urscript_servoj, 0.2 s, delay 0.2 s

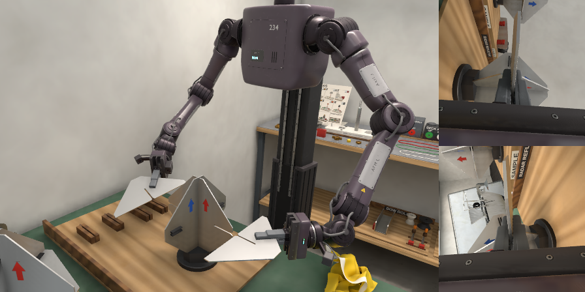R joints 7 31 -36 80 -16 11 -66, 547 -80 164, 67 68 -31, -22 -21 -95, 3. L joints -8 43 -29 65 9 53 -51, 478 318 150, 83 -56 -1, 1 0 100, 3. Torso joints 939. Base. Camera 1026 764 634, -63 -70 -33, -75 66 2
servoj([0.1155, 0.5410, -0.6270, 1.3968, -0.2714, 0.1950, -1.1601]) # right
rq_move(248) # right
servoj([-0.1420, 0.7451, -0.4993, 1.1276, 0.1597, 0.9238, -0.8905]) # left
rq_move(248) # left
set_torso([0.939])
set_base([0.000, 0.000, 0.0000])

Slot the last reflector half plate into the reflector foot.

servoj([0.2324, 0.4673, -0.7201, 1.0927, -0.3352, 0.6499, -1.2674]) # right
rq_move(255) # right
servoj([-0.1425, 0.7444, -0.4987, 1.1270, 0.1609, 0.9262, -0.8909]) # left
rq_move(255) # left
